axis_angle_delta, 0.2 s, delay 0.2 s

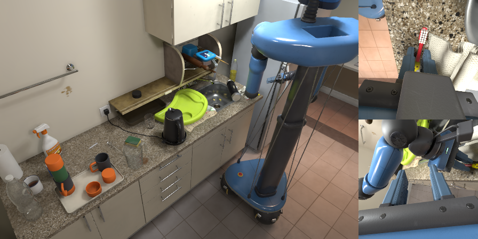R 373 -80 1066, 19 95 -26, 59 -32 -74, 41. L 431 8 880, 1 -5 -100, 94 33 0, 16. Base. Camera -1227 977 2167, 75 -15 -65, -20 -98 0

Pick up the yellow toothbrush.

right position: 0.0 0.0 0.0
left position: 0.0 0.0 -0.3; rotation: -0.67 -0.72 -0.17 0.1
